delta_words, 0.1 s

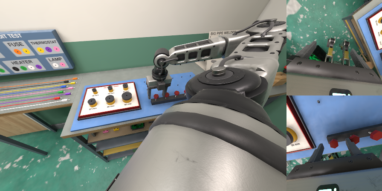R 73 375 365, 0 100 0, 98 0 22, 71. L -338 155 2, 0 100 0, 60 0 80, 110. Base. Head -53 46. Camera 1212, 0 72 70, 100 0 0

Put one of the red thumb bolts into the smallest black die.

R down 2 tipaway 0 L right 0 B500500500 E500500
